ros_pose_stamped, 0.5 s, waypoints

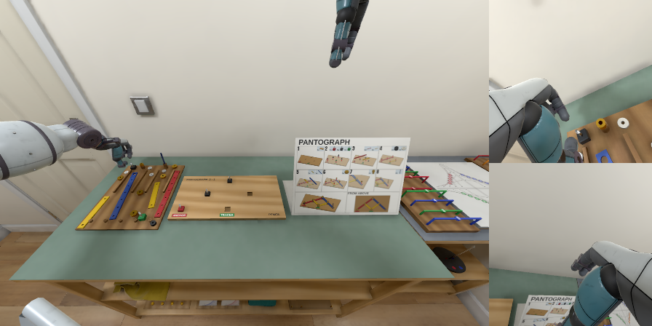R 689 -14 528, 0 0 -100, 99 -11 0, 119, tips 21 -14 152, 30 130 154, 6 130 155. L 603 803 57, 0 1 -100, -86 -51 0, 19, tips 24 -31 133, 25 -86 135, 9 -54 93. Base. Camera 210 30 570, 72 27 -63, 35 -94 0
right_pose: {position: {x: 0.6894, y: -0.0139, z: 0.5280}, orientation: {x: 0.745, y: 0.667, z: -0.002, w: 0.001}}
right_gripper: {position: 0.1190}
right_thumb: {thumb_x: 0.0213, thumb_y: -0.0136, thumb_z: 0.1519}
right_index: {index_x: 0.0299, index_y: 0.1296, index_z: 0.1536}
right_middle: {middle_x: 0.0058, middle_y: 0.1303, middle_z: 0.1545}
left_pose: {position: {x: 0.6034, y: 0.8030, z: 0.0571}, orientation: {x: -0.869, y: 0.494, z: 0.003, w: 0.003}}
left_gripper: {position: 0.0192}
left_thumb: {thumb_x: 0.0243, thumb_y: -0.0305, thumb_z: 0.1330}
left_index: {index_x: 0.0252, index_y: -0.0860, index_z: 0.1353}
left_middle: {middle_x: 0.0087, middle_y: -0.0544, middle_z: 0.0929}
base: {forward: 0.0000, left: 0.0000, turn_left: 0.000}

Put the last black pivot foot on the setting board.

right_pose: {position: {x: 0.6892, y: -0.0138, z: 0.5279}, orientation: {x: 0.744, y: 0.668, z: -0.001, w: 0.001}}
right_thumb: {thumb_x: 0.0212, thumb_y: -0.0135, thumb_z: 0.1519}
right_index: {index_x: 0.0300, index_y: 0.1295, index_z: 0.1536}
left_pose: {position: {x: 0.6058, y: 0.7959, z: 0.0220}, orientation: {x: -0.867, y: 0.498, z: 0.004, w: 0.010}}
left_gripper: {position: 0.0190}
left_thumb: {thumb_x: 0.0244, thumb_y: -0.0300, thumb_z: 0.1331}
left_index: {index_x: 0.0249, index_y: -0.0860, index_z: 0.1353}
left_middle: {middle_x: 0.0087, middle_y: -0.0544, middle_z: 0.0931}
base: {forward: -0.0001, left: 0.0000, turn_left: 0.000}
